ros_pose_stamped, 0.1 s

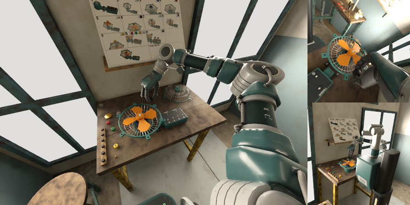R 475 -164 160, 6 2 -100, -25 97 0, 19, tips 15 28 124, 24 63 125, 7 63 125, -10 42 56, -22 42 51. Base. Head -21 43. Camera 70 -34 498, 71 -26 -66, -36 -93 -2
pose: {position: {x: 0.4749, y: -0.1642, z: 0.1600}, orientation: {x: -0.125, y: 0.992, z: 0.006, w: 0.030}}
gripper: {position: 0.0194}
thumb: {thumb_x: 0.0151, thumb_y: 0.0285, thumb_z: 0.1241}
index: {index_x: 0.0241, index_y: 0.0629, index_z: 0.1249}
middle: {middle_x: 0.0065, middle_y: 0.0629, middle_z: 0.1247}
ring: {ring_x: -0.0097, ring_y: 0.0424, ring_z: 0.0561}
little: {little_x: -0.0219, little_y: 0.0416, little_z: 0.0506}
base: {forward: 0.0000, left: 0.0000, turn_left: 0.000}
head: {pan: -0.364, tilt: 0.759}

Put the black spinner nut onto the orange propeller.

pose: {position: {x: 0.4448, y: -0.1293, z: 0.1751}, orientation: {x: -0.264, y: 0.964, z: -0.002, w: 0.019}}
gripper: {position: 0.0049}
thumb: {thumb_x: 0.0168, thumb_y: 0.0443, thumb_z: 0.1197}
index: {index_x: 0.0226, index_y: 0.0548, index_z: 0.1228}
middle: {middle_x: 0.0062, middle_y: 0.0556, middle_z: 0.1220}
ring: {ring_x: -0.0098, ring_y: 0.0426, ring_z: 0.0558}
little: {little_x: -0.0216, little_y: 0.0416, little_z: 0.0506}
base: {forward: 0.0001, left: 0.0001, turn_left: 0.000}
